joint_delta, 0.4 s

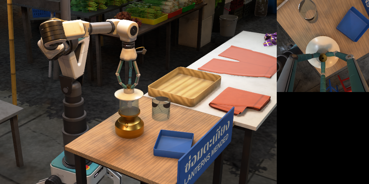R joints 135 48 -114 129 117 -81 146, 450 -161 260, 0 0 -100, 29 -96 0, 21, tips 0 -16 198, 15 8 199, -15 10 198. Torso joints 327. Base. Camera 1297 -1847 1092, -39 82 -42, 90 43 0

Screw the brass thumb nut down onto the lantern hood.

R505499493502499504560485t500517494i471493489m521480489 B500500500
